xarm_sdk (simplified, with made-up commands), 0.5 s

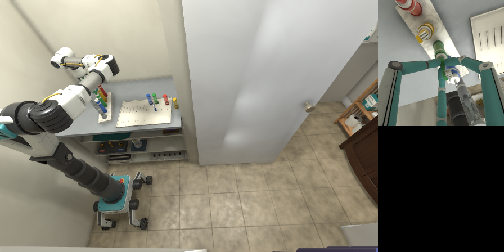R 566 -2 194, -3 -7 -100, -72 -69 7, 8, tips 0 -7 198, 10 8 199, -8 7 199. Base. Camera -408 -776 998, 59 6 -81, -2 -100 -9
arm.set_servo_cartesian([565.7, -2.4, 194.2, 176.1, -1.8, -46.1])
arm.set_gripper_position(38)
arm.move_thumb(0.0, -6.9, 198.1)
arm.move_index(10.3, 7.9, 199.0)
arm.move_middle(-8.3, 7.2, 199.0)
base.move(0.0, 0.0, 0.0)

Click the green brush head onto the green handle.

arm.set_servo_cartesian([564.6, -2.8, 189.8, 175.8, -1.7, -46.1])
arm.set_gripper_position(43)
arm.move_thumb(0.0, 8.3, 192.2)
arm.move_index(-9.6, -5.9, 189.8)
arm.move_middle(10.8, -6.4, 189.7)
base.move(-0.2, 0.1, 0.0)
